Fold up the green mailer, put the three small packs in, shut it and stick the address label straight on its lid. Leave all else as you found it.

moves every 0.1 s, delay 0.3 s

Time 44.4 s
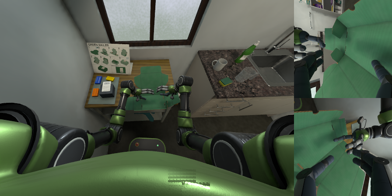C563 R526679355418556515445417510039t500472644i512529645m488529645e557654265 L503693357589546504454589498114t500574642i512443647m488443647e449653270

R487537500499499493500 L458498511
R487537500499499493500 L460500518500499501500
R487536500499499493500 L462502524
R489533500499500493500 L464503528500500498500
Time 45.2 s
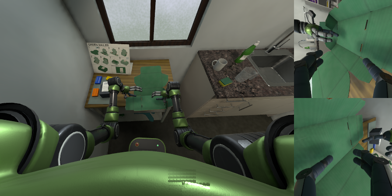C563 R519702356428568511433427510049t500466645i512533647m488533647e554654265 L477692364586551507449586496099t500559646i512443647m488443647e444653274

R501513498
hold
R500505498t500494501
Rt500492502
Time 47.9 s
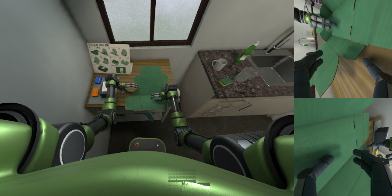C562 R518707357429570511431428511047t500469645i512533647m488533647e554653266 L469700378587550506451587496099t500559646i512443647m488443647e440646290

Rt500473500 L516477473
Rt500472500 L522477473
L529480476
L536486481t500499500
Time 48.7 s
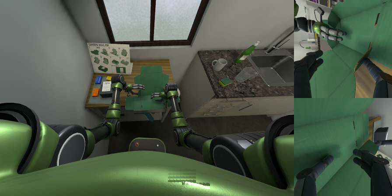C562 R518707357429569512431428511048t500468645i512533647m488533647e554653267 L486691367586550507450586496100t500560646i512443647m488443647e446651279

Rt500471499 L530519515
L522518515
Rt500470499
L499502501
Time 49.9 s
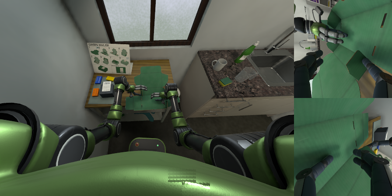C562 R518707357429569511432428511049t500467645i512533647m488533647e554653267 L488693366586550507450587496098t500558646i512443647m488443647e447652278

L474499440500482500500
L476499439500482500500
L478500439500483500500
Rt500469499 L483505442500486500500
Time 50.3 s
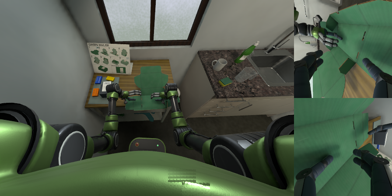C562 R518707357429569512432428511049t500467645i512533647m488533647e554653267 L477693352585550519451587489098t500558646i512443647m488443647e445656261

L492512446
L501514458
L510511473
L522506489
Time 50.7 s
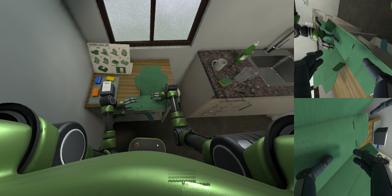C562 R518707357429569512432428510049t500466645i512533647m488533647e554653267 L470693334580550534454587481098t500558646i512443647m488443647e447656237

L536502500
L537498511
L526495521500502500500
Rt500469499 L516492530500504500500
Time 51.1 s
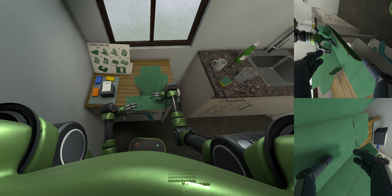C562 R518707357429569512432428510049t500466645i512533647m488533647e554653267 L473696326579550536454587480098t500558646i512443647m488443647e449653225

Rt500469498 L512490536500506500500
L518490537500507500500
L525491534500507500500
Rt500469498 L533495527500507500500
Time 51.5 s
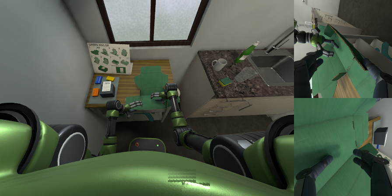C562 R518707357429569512432428510050t500466646i512533647m488533647e553653267 L481695332580550534454587481099t500559645i512443647m488443647e446654229

L539499518500507500500
L541504508500507500500
L541508499500507500500
Rt500469499 L538511490500507500500
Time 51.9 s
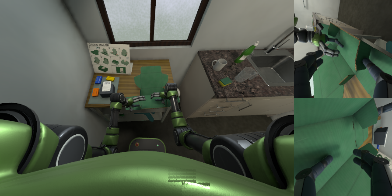C562 R518707357429569512432428510050t500466645i512533647m488533647e554653267 L488693341582550528452587484099t500559645i512443647m488443647e445656242

L533513483500506499500
L524512482500505499500
L515509487t500499500
Rt500470499 L501503496500502500500
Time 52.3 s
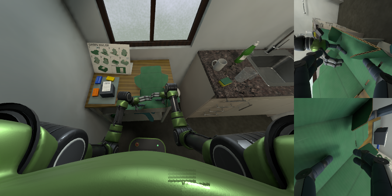C562 R518707357429569512432428510050t500466645i512533647m488533647e554653267 L500695341584550521451586488099t500559645i512443647m488443647e445656247

L485497507
L472493513
L463492514
L459494509
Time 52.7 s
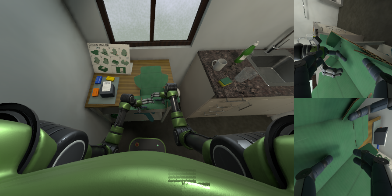C562 R518707357429569512432428510050t500466645i512533647m488533647e553653267 L504697337585550518451587490098t500558645i512443647m488443647e445656245

L456497503t500501500
L462499499
L475501498
hold
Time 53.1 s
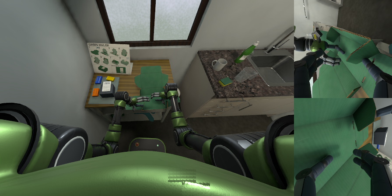C562 R518707357429569512432428510050t500466645i512533647m488533647e554653267 L493695341585550518451587490098t500558645i512443647m488443647e445656247

hold
hold
hold
hold
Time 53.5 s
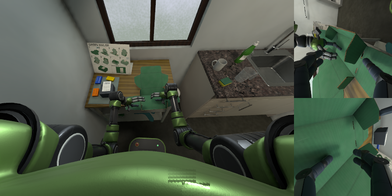C562 R518707357429569512432428510050t500466645i512533647m488533647e554653267 L485695341585550518451587490099t500559646i512443647m488443647e445656246

hold
hold
L502500501
Rt500471499
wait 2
L485500488500500498500
L469500475501500495500
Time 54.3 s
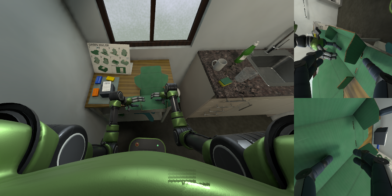C562 R518707357429569512432428510050t500466645i512533647m488533647e554653267 L485695341585550518451587490099t500559645i512443647m488443647e445656246

L455499464501500493500
L451500461502500493500
L456509466502500494500
L463521475501500495500
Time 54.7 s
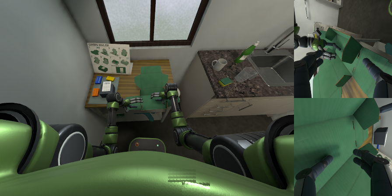C562 R518707357429569512432428510050t500466645i512533647m488533647e553653267 L480695336586547518454588490099t500559646i512443647m488443647e446656244

L472535486
L479542497
L486536511
L491523523
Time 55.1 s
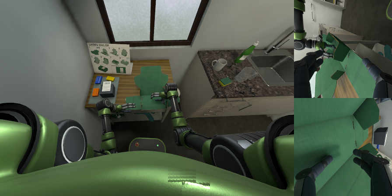C562 R518707357429569512432428510050t500466645i512533647m488533647e554653267 L466698327589541519460591492099t500559646i512443647m488443647e449655236

L494508531
L497496533
Rt500472500 L498479525
L499463516
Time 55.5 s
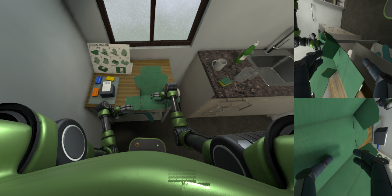C562 R518707357429569512432428510050t500466645i512533647m488533647e554653267 L461708330590540519461592492099t500559646i512443647m488443647e449656240

L504450509
L512443507
Rt500471499 L522442509
L530444511t500499500
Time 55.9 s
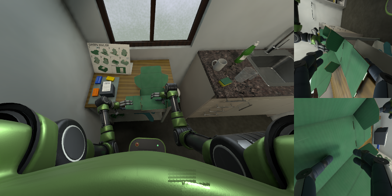C562 R518707357429569512431428511049t500466646i512533647m488533647e554653267 L460702337589541519460591491099t500559645i512443647m488443647e446656247

L539450514
L547456515
L553464516
L557472515t500498501
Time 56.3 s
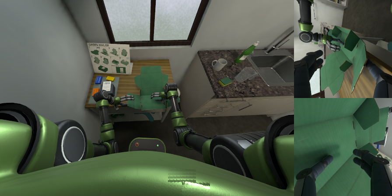C562 R518707357429569512431428510050t500466646i512533647m488533647e554653267 L466684340589541519460591491100t500560645i512443647m488443647e446656248

L559479515
L557482514t500497501
L548475512500496499500
L534466511499492499500
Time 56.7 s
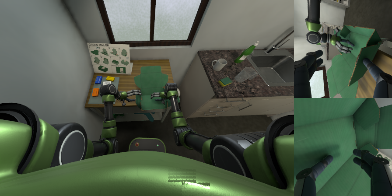C562 R518707357429569512431428510049t500466646i512533647m488533647e554653267 L482673344589541519460591491100t500560645i512443647m488443647e445656252

L518474510491485496500t500498500
Rt500470499 L505490509483481493500
L496507508475478490500
L491515507472476489500t500501500
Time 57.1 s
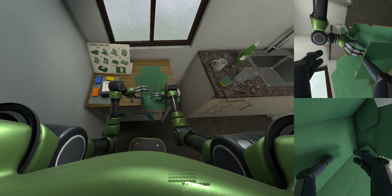C562 R518707357429569512432428511049t500466646i512533647m488533647e553653267 L496665348588541523461591489098t500558646i512443647m488443647e446656256

L489518507470476488500
L490518507470475488500t500502500
L490518507470476488500
L490518507470476489500
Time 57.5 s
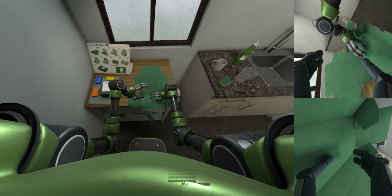C562 R518707357429569512432428510050t500466646i512533647m488533647e553653267 L495666351586539534476588459097t500557646i512443647m488443647e446656258

Rt500470498 L490518507470476488500
L490517508470475488500
L490518507469475488500
L490518507469475488500
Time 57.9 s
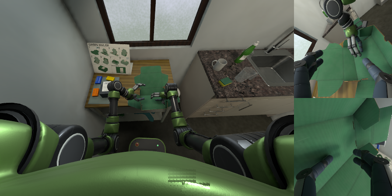C562 R518707357429569512432428510049t500466646i512533647m488533647e553653267 L491672353581541542501571430098t500558646i512443647m488443647e446656258

L491518507469476489500
Rt500470499 L491517508470476489500
L491517508470476489500
L490517508470475488500
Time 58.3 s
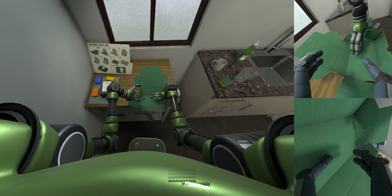C562 R518707357429569512432428510050t500466645i512533647m488533647e554653267 L488677356574546549529543415098t500558646i512443647m488443647e445656259

L490517508470475488500
L490516507471476489500
L494512505479483492500
L497507503488490495500
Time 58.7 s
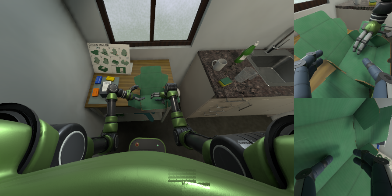C562 R518707357429569512432428510050t500466645i512533647m488533647e553653267 L485683358567554551555510417098t500559646i512443647m488443647e445656259

hold
hold
hold
hold
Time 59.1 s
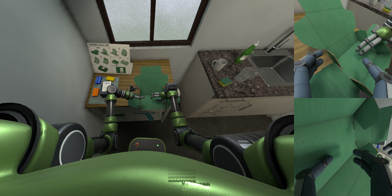C562 R518707357429569512432428510050t500466645i512533647m488533647e554653267 L482686360563559550568488428098t500559646i512443647m488443647e444656259

Lt500506501i500496501m500497501
Lt500513498
Lt500521494i500496501m500497501
Lt500522492i500495500m500496501
Lt500518493i500495500m500496501
Lt500513494i500494500m500495500
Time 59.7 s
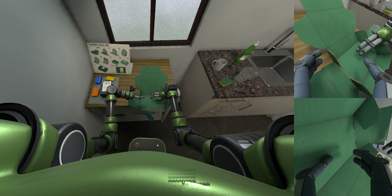C562 R518707357429569512432428510050t500466645i512533647m488533647e554653267 L482687360563559550569487429107t500564646i512439648m488440647e444656259

Lt500511494i500494499m500494499
Rt500471499 Lt500510494i500494499m500493499
Lt500509495i500494499m500494499
Lt500507495i500496499m500495499
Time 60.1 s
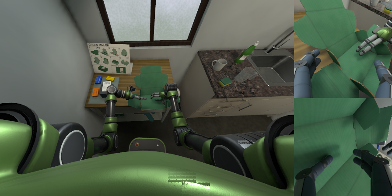C562 R518707357429569512432428510050t500466645i512533647m488533647e554653267 L482687360563559550569487429126t500587638i512433648m488435648e444656259

Lt500508494
hold
hold
L506508504500503500500m500499500
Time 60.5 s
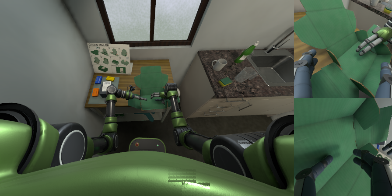C562 R518707357429569512432428510050t500466645i512533647m488533647e554653267 L482687360563559550569487429126t500598632i512426647m488428647e444656259

L512517507499506500500t500501499
Rt500471500 L516524510499509500500
L518525510499510500500
L519521508500508500500
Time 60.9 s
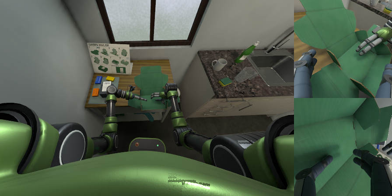C562 R518707357429569512432428510050t500466645i512533647m488533647e554653267 L482687360563559550569487428126t500603627i512426647m488427647e444656259

L518515505
Rt500471499 L518509503
L517506502
L514504500
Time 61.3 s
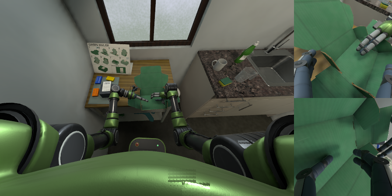C562 R518707357429569512432428511049t500466646i512533647m488533647e554653267 L487694363568559543561487422126t500604626i512426647m488426647e444655267

L510504497
L506505494500501501500
L503505489501501501500
L500504484504503503500m500501500
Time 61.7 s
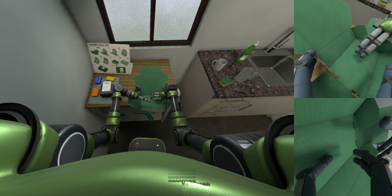C562 R518707357429569512432428511049t500466646i512533647m488533647e553653267 L493696364568559542560487421126t500604626i512426647m488426647e445654269

L499502478506504504500m500502500
Rt500470499 L498500474505505504500i500501501m500503500
L498500472503506503500i500503502m500503500
L498501472501507501500i500505503
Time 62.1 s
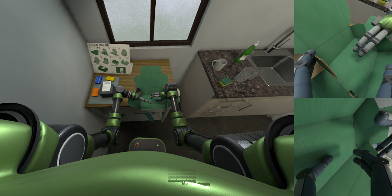C562 R518707357429569512432428511049t500466646i512533647m488533647e553653267 L494698361568560542559489420126t500604626i512425646m488425646e445655266

L497504472500508500500i500507503m500502501
L497506473499509500500i500508503m500501502
L496508474499510500500
L497511480501509502500i500505501m500499500
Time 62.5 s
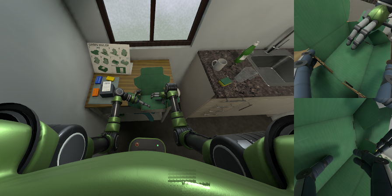C562 R518707357429569512432428510049t500466646i512533647m488533647e553653267 L493697353569560542555495416126t500604626i512424646m488427646e445656259

L498513487504508503500i500502499m500499499
L500515494508505505500i500500499
L502516497511503507500i500500499
L503513499509501506500i500502501m500499500
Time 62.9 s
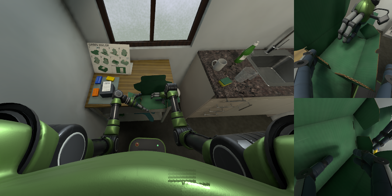C562 R518707357429569512432428510050t500466646i512533647m488533647e553653267 L492699346572559536547497412126t500604626i512427647m488428648e445656256

L502510500i500504502
Rt500469498 Li500508504
Li500507504
Li500507504
